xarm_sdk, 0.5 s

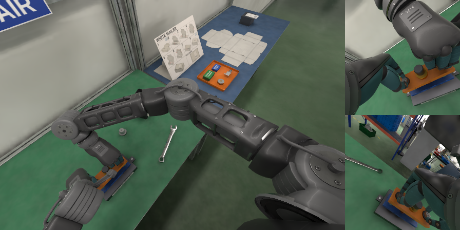R 484 -54 118, -1 0 -100, -100 -8 1, 5, tips 15 33 124, 16 59 125, 7 45 63, -10 43 56. L 486 56 119, 0 0 -100, -100 -9 0, 4, tips 16 -32 124, 17 -59 126, 7 -45 63, -10 -43 56. Base. Camera 204 -55 701, 35 -43 -83, -78 -63 0
right.set_servo_cartesian([484.2, -54.2, 117.8, 179.5, 0.2, -85.7])
right.set_gripper_position(40)
right.move_thumb(15.2, 32.6, 124.2)
right.move_index(15.7, 59.0, 125.2)
right.move_middle(6.9, 45.2, 63.0)
right.move_ring(-10.1, 43.0, 55.6)
left.set_servo_cartesian([485.6, 56.1, 118.7, -179.8, 0.0, -84.6])
left.set_gripper_position(39)
left.move_thumb(15.6, -32.3, 124.5)
left.move_index(16.7, -58.6, 125.9)
left.move_middle(6.8, -44.7, 63.1)
left.move_ring(-10.0, -43.4, 55.8)
base.move(0.0, 0.0, 0.0)

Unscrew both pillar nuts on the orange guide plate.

right.set_servo_cartesian([485.1, -55.3, 117.1, 179.7, 0.0, -123.3])
right.set_gripper_position(91)
right.move_thumb(15.0, 28.5, 124.3)
right.move_index(15.4, 62.0, 125.4)
right.move_middle(6.8, 44.7, 63.2)
right.move_ring(-10.1, 43.1, 55.5)
left.set_servo_cartesian([486.0, 54.0, 116.9, -180.3, 0.1, -122.6])
left.set_gripper_position(119)
left.move_thumb(15.0, -26.5, 124.0)
left.move_index(15.9, -66.1, 125.3)
left.move_middle(6.8, -44.2, 66.6)
left.move_ring(-10.0, -42.4, 59.3)
base.move(0.0, 0.1, 0.0)
